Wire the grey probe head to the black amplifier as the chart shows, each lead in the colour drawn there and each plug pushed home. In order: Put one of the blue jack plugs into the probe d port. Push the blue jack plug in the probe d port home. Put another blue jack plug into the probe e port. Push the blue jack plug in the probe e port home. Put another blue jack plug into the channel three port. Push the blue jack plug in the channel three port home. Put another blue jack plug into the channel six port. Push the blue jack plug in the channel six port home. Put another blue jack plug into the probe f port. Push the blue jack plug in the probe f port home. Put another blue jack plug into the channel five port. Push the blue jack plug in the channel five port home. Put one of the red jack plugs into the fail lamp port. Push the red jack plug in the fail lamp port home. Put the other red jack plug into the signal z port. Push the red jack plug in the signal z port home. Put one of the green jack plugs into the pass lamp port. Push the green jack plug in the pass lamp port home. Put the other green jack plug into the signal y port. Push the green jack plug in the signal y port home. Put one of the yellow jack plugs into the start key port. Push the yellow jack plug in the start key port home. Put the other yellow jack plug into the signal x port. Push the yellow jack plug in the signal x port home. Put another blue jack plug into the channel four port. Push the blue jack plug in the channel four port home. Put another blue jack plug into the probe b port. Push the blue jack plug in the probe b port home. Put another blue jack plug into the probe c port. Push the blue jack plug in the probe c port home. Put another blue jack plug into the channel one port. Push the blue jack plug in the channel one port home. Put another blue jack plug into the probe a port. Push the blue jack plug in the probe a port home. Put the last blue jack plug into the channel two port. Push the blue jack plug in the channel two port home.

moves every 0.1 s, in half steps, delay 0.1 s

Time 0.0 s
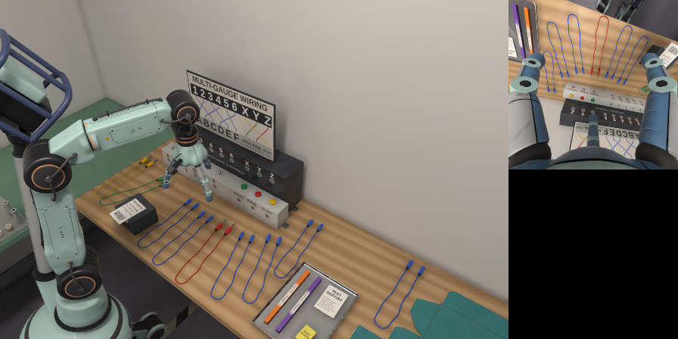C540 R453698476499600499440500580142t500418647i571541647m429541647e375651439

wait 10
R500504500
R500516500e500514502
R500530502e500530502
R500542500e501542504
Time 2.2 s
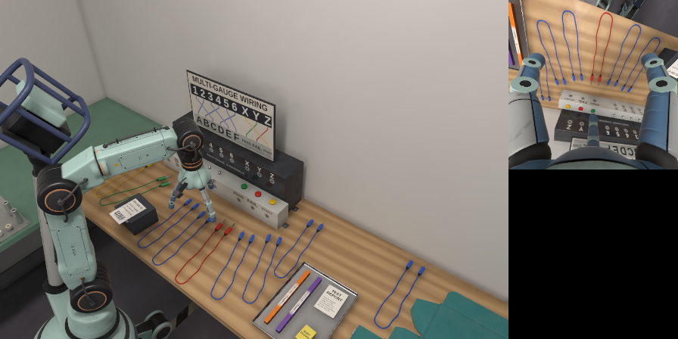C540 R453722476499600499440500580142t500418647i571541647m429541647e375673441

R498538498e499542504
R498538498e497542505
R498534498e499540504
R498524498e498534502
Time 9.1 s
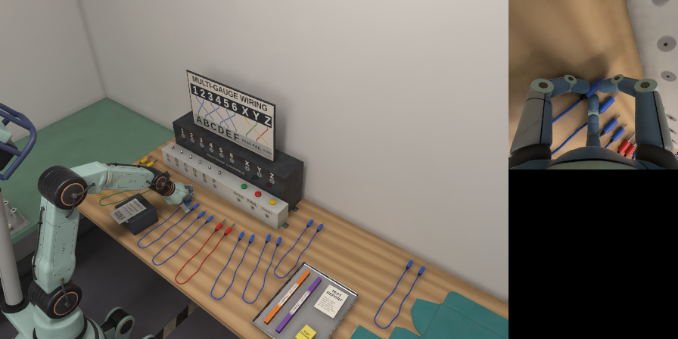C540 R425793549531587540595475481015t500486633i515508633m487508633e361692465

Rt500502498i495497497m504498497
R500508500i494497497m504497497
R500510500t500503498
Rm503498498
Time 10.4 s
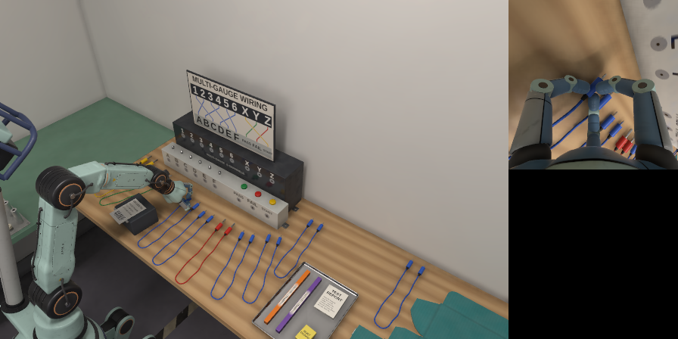C540 R425788549531587540595475481011t500486632i511506631m489508632e359691463

R489460537503500483500t500505497m505494495
R491476547502500481500i497498499m506494495
R494494550501500484500t500506496m506493494
R495500552501500484500
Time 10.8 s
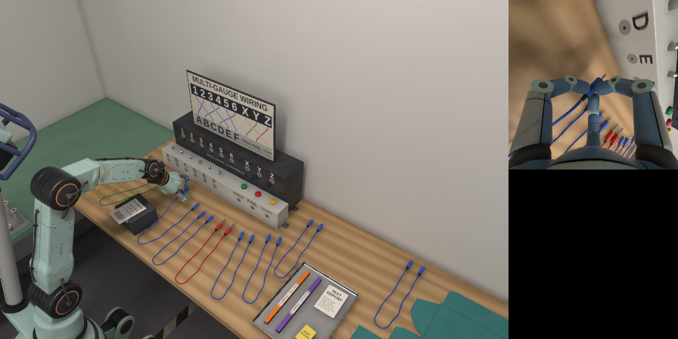C540 R423782557541582541591464481010t500486632i510506631m489507632e359691465

R494502550501500484500
R496506550499500484500
R499510545499500484500m507492493
R500506529500500490500
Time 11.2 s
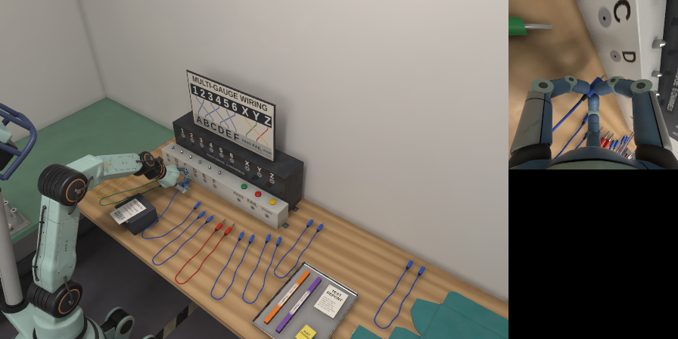C540 R423783568550577540586453481010t500486632i510505630m488507632e360695472

hold
hold
R500500500
R502500502t500507495m506491493
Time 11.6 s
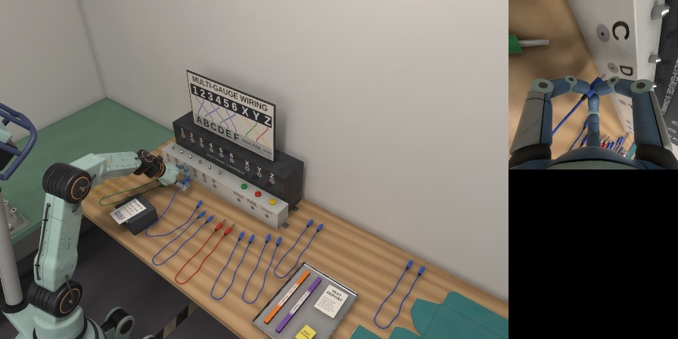C540 R423783570552575540585451481010t500486632i510505630m488507632e361695473

R507500505
R512500510
R512500510
R510500508i499499500m507490492
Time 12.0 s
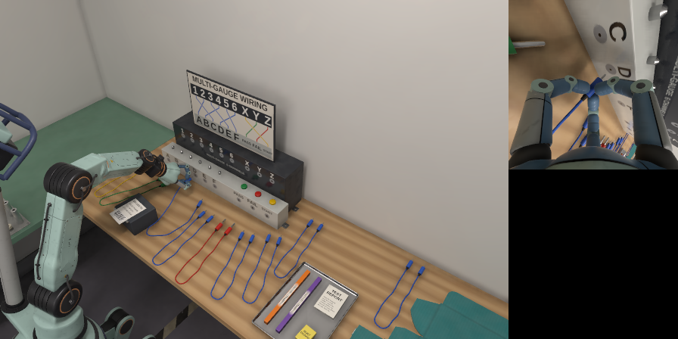C540 R425783572552575540585451481010t500486632i509505630m488507632e361696475

R508500509
R506500509
R506500509t500508494i500500501
R506500507
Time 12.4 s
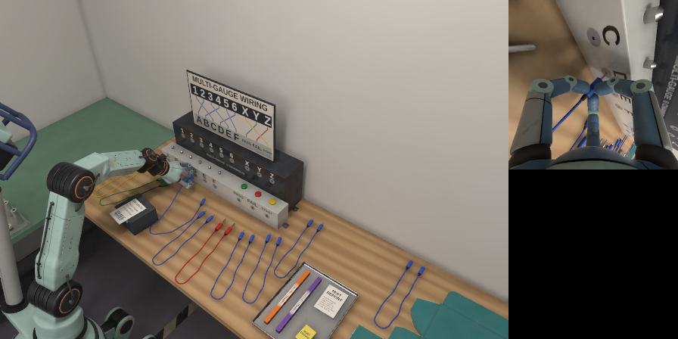C540 R426783573552575540585451481010t500486632i509505630m488507632e362697476

R505500505
R503500504502500498500
R503500504507500494500t500509493i499499501m509489491
R503500504512500491500t500510493i498499500m510489490
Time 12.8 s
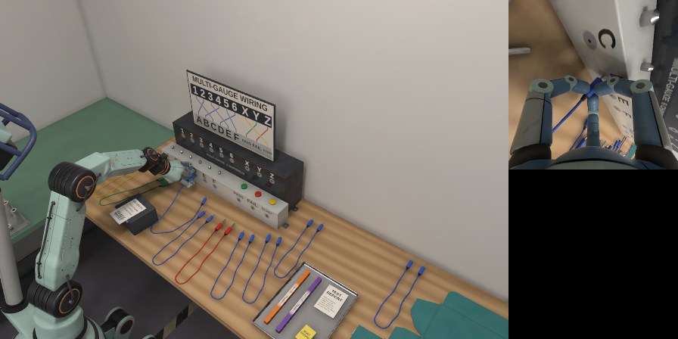C540 R427783574553574541584450480010t500486632i509505630m488506632e362697477

R503500504512500489500t500511492i497498499m511488488
R503502504512500489500
R503500504512498489500t500510492
R503500504512498491500
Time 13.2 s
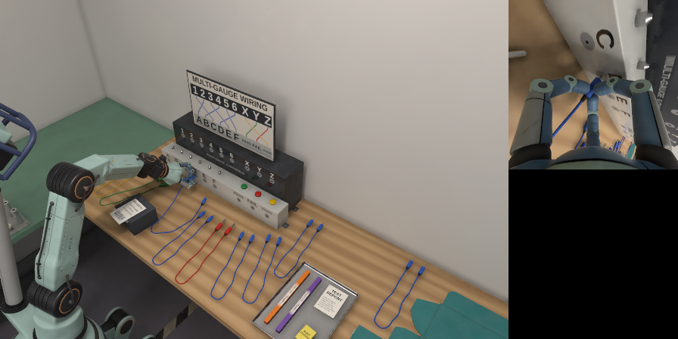C540 R427783575558566547581446476009t500486632i509505630m488506632e362697476

R500500502514500491500
R500500502512500491500i499499500
R501500504507498494500t500509494i501501502m509490491
Rt500510493i500500501m510489490
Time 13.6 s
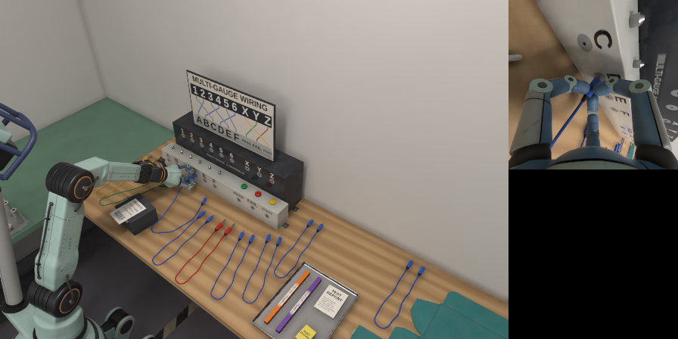C540 R427783575562558553577443472009t500485632i508504630m488506632e362696475

Rt500511492i500499500m510488489
Ri499499499
hold
R500500500
R498500500t500508494m509492492
Rt500503498i500499500m503497498
Rt500499500i501501500m499500500
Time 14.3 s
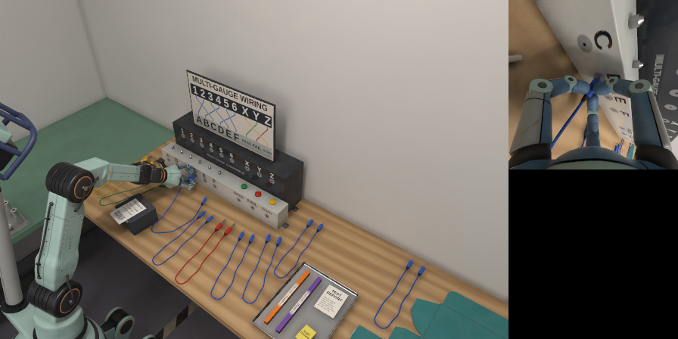C540 R427783575562557554577443472009t500485632i509504631m488506632e362696475

Rt500497500i503502500m497501500
Rt500497500
hold
R500500498t500501500m499500500
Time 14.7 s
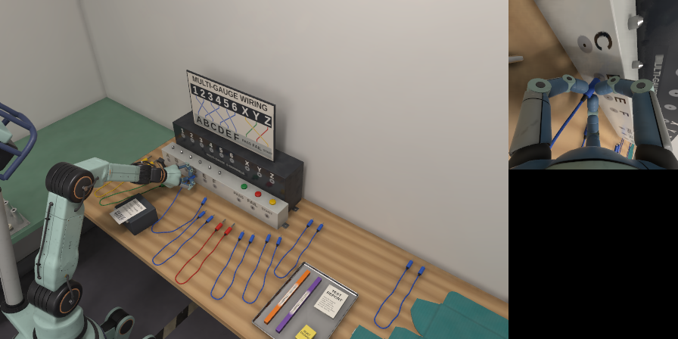C540 R427783576562557554577443472015t500483632i511506631m485507632e362696475

R494500493498498502500t500501500
R489502488496496503500
R489504486494496501500
R491506486i503502501m500501500
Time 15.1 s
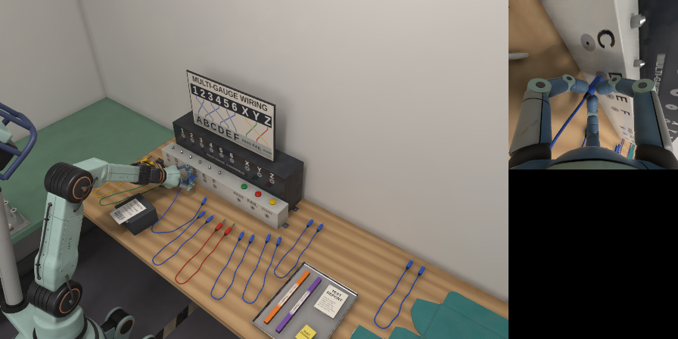C540 R426783574560559554578444474015t500483632i511506631m485507632e361695473

R494506491498498502500t500499500
Rt500499501i503502501m500501501
R500500500498500500500
Rt500505501i496498501m504498501
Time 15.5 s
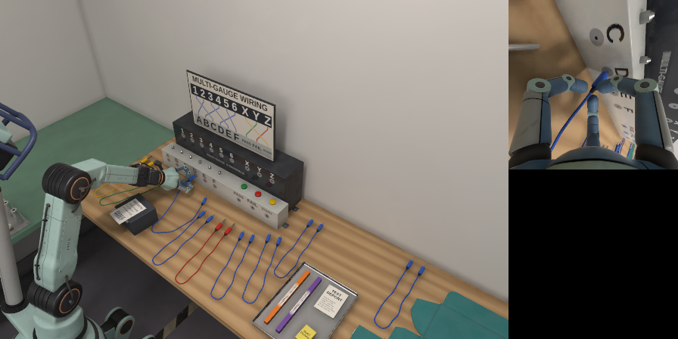C540 R425784572559560554579444476018t500482632i514508632m485508632e361695473

hold
Rt500505500m505498500
Rt500505500i500500499m505497500
Rt500505500i500500499m505497500
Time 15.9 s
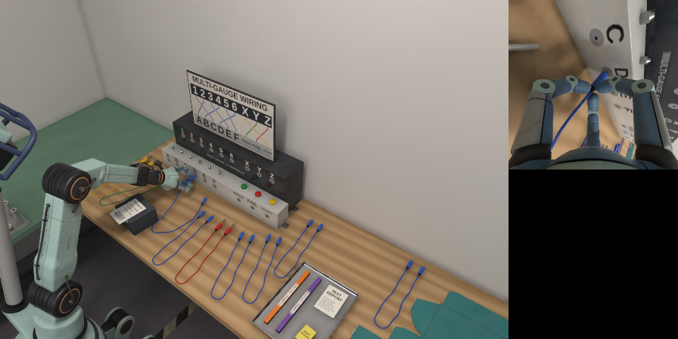C540 R425784572559560553579444476010t500488633i512507634m489506633e361695473

Rt500505499m501500499
Rt500503497i494496497m505497496
Rt500507494i488493493m511493491
Rt500508493i487492491m513492490
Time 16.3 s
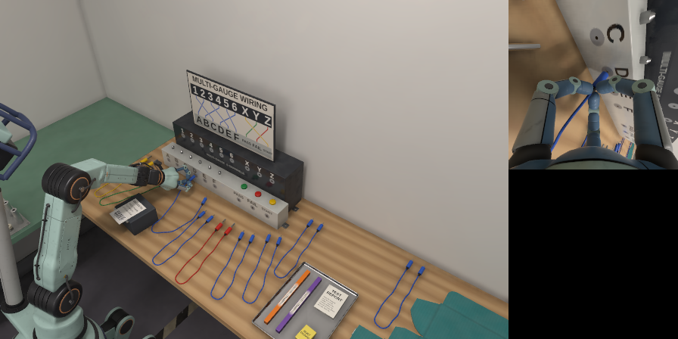C540 R425784572559560553579444476006t500491633i511506632m491506633e361695473

Rt500505496i492495495m508494494
Rt500506496i492496495m509494493
R500498500t500506496i494497497m509493493
R502494502t500507495i494497496m510493492
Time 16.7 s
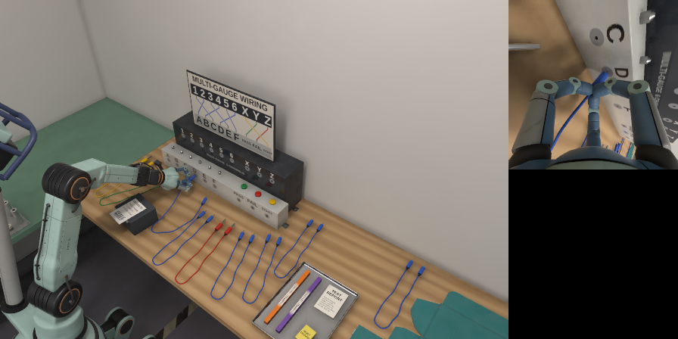C540 R425784572559561553579444476001t500491632i506503629m492506633e361695473

R505494505
R506498509t500508495i493496495m511493491
R509500512t500509494i492496494m512492490
R511500514i491495494m513492490
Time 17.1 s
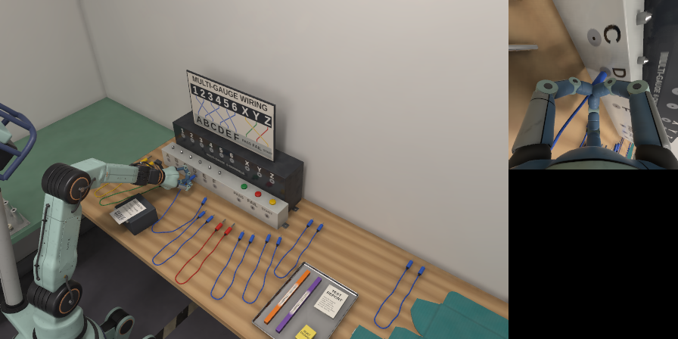C540 R425783573559561553579444476001t500491632i506503629m492506633e361695473

R513500516t500510493m514491489
R514502518i491495494
hold
hold
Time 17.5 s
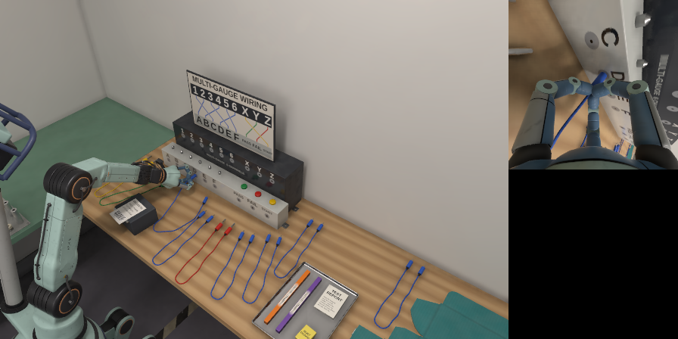C540 R426783574559561553579444476001t500491632i505503629m491505633e361696474

hold
hold
hold
R503500505
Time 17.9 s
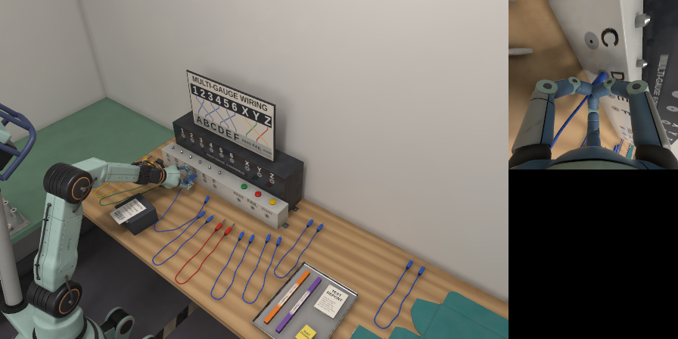C540 R426783574559561553579444476001t500490632i505503629m491505633e361696474

R500500500
R500500498t500506495i495497496m510494492
Rt500499499i502502501m501499497
Rt500494500i507505502m495502499
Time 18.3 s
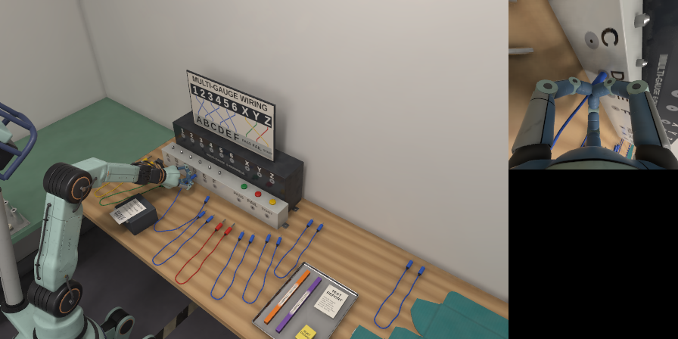C540 R426783574559561553579444476002t500490632i506503630m492505633e361695473

Rt500493500i509505503m494503500
Rt500494501i506504503m494503501
Rt500498501m497501501
Ri501501500m499500500
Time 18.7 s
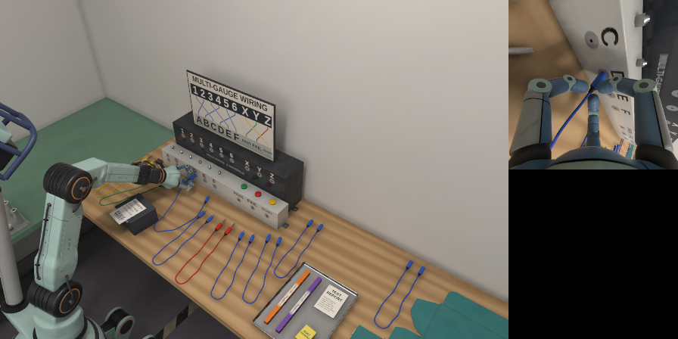C540 R426783573559561553579444476016t500483633i513508633m486508633e361695473

R498500500t500498500i503501500m498501500
R495494495
R489486488
R481474477498500502500
R479464468499500506500
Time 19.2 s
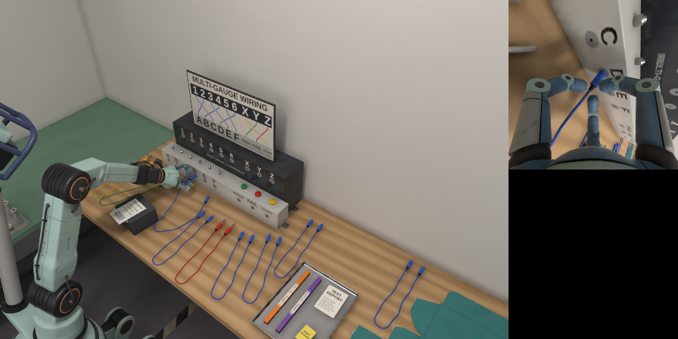C540 R424781572559561553579444476021t500481633i516509633m484509633e359693470

R495466446496500511500
R511472426495500515500
R519484433495500515500
R522494448496502511500
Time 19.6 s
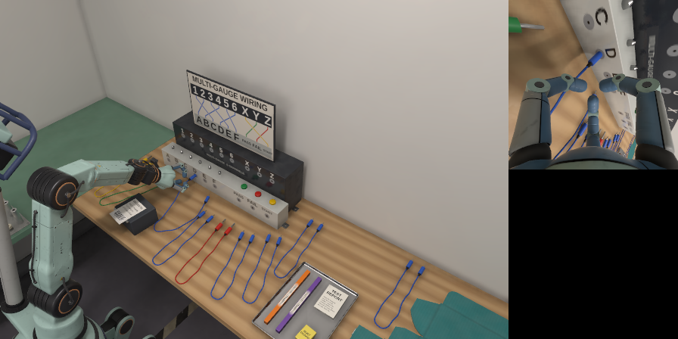C540 R424774559553567552584450478021t500481633i516509633m484509633e355688458

R522502457496502509500
R522500457496500509500
R524498456496500511500
R524500456496502511500
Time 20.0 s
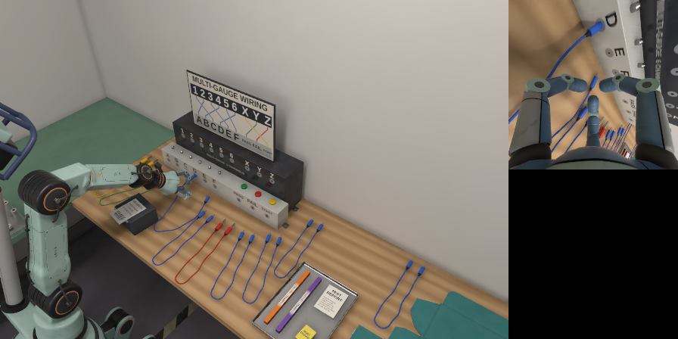C540 R428774549548572550587456478021t500481633i516509633m484509633e353687455

R522500457496502509500
R523500452494500509500
R532500436493502514500
R541500420491502516500
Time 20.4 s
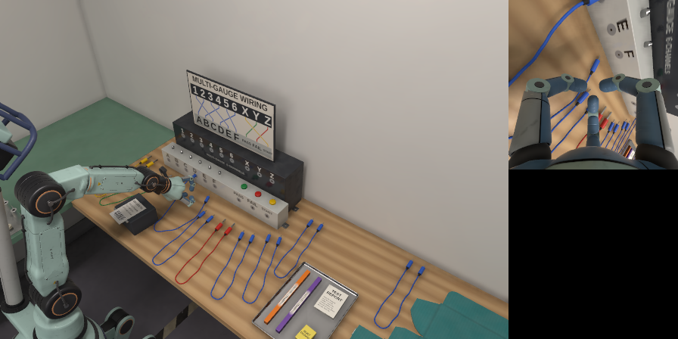C540 R433774539543577547590463479021t500481633i516509633m484509633e351687453

R544500415489502517500
R541504422489502517500
R534518446493502514500
R524528470494502509500
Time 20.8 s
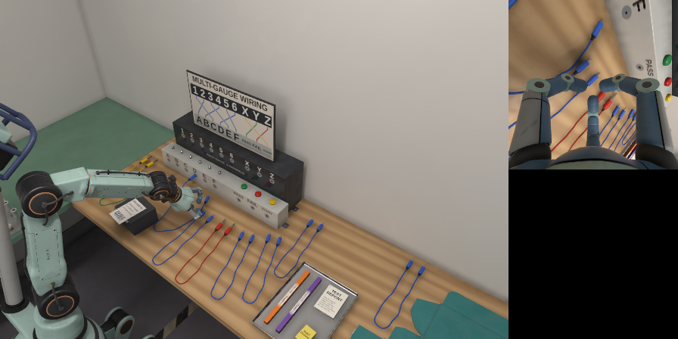C540 R442775521533585541594473480021t500481633i516509633m484509633e353687454

R512520489
R504506497
hold
R500500500
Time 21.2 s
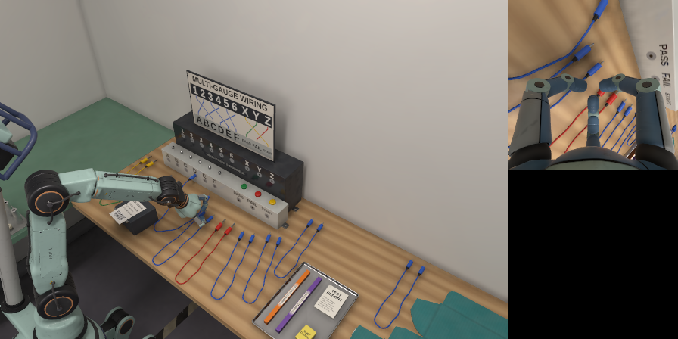C540 R444778519531587539595475480021t500481633i516509633m484509633e355688455

R502504502500498500500
R511516512500490500500
R519530523500482500500
R522540528500480500500
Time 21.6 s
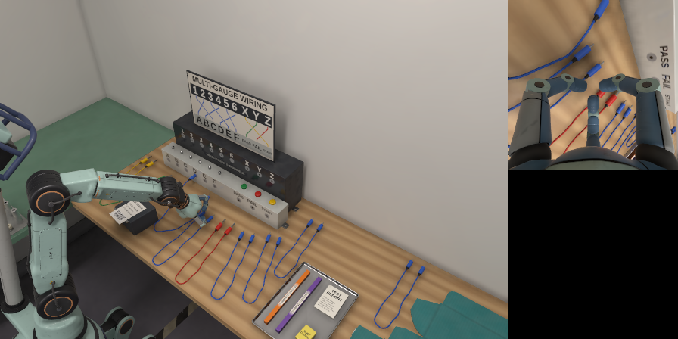C540 R445781521529587541596475485021t500481633i516509633m484509633e359689458

R522542526500480500500
R514540518500486500500
R506536509500494500500
R500528502
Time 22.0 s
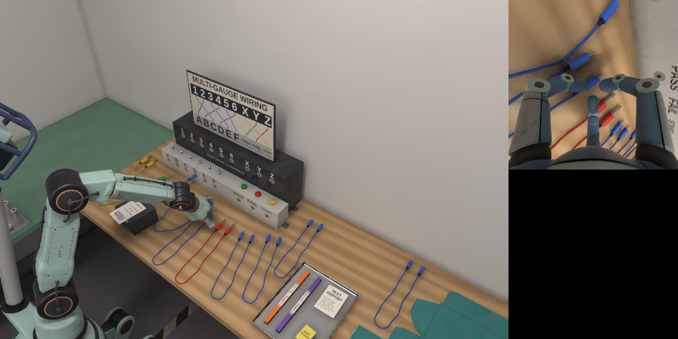C540 R449789525524587544597476496021t500481633i516509633m484509633e367693462

R500520500t500506500i495498500m504498500
R500512500
R500506500t500505500i495497500m504498500
R500508500t500500499i499499499m501500499
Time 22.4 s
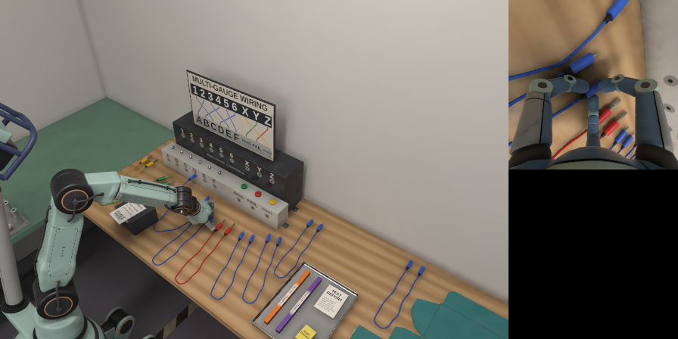C540 R449793525524587544597475496015t500486633i514509633m486508633e368693462

Rt500502498i496496497m504497497
R498510500i495496496m505497496
Ri495496497m504497497
Ri496497499
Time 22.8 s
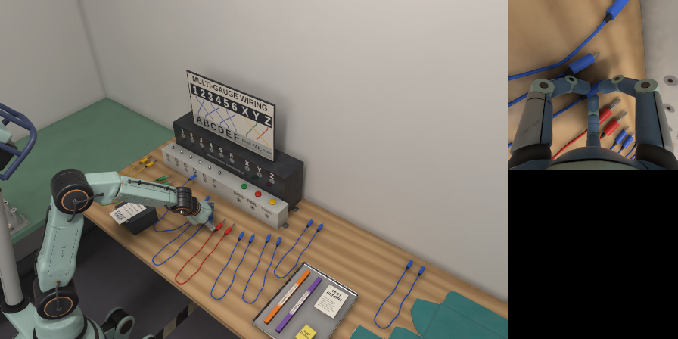C540 R449793525524586544597475496013t500487632i513508631m487508632e368693462

R500508500i497498500
Rt500502499i498499501
hold
R498506500
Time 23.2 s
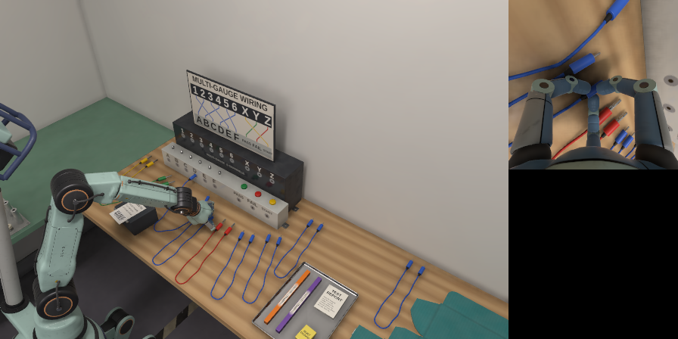C540 R449793525524587544597475496012t500487632i512507630m487508632e368693463

R498494500
R500480500i498500501m504496497
R500470498t500502498i498500500
R497464496t500503497m505495496
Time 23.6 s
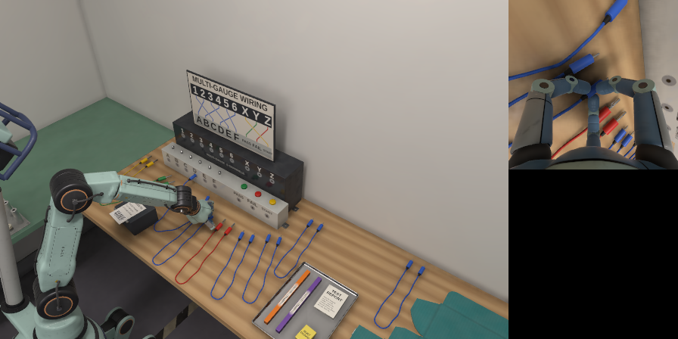C540 R449790525524587544597475496011t500487632i511507631m487508632e367693462

R496456491502500500500t500505497i497498499m506494496
R491446486504502501500m507494495
R483428489507504503500t500506497i497498499m507493495
R478418501509506504500t500507496i497498499m508493494
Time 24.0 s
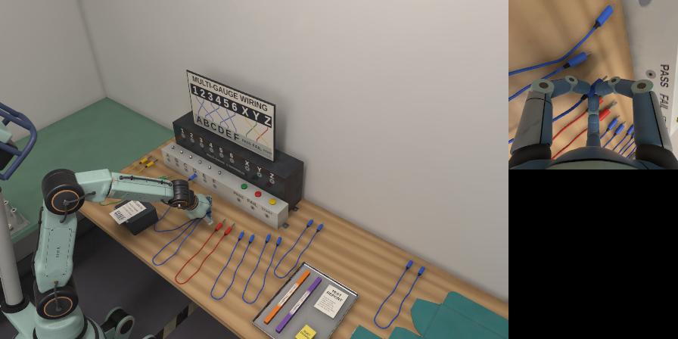C540 R448780523524586546597476495010t500487632i509506631m488508632e360690458

R472436534516510507500
R467464568521512512500t500507495m508492493
R467486589523512514500m509491492
R467496595523512514500t500508494i497499499m510490491
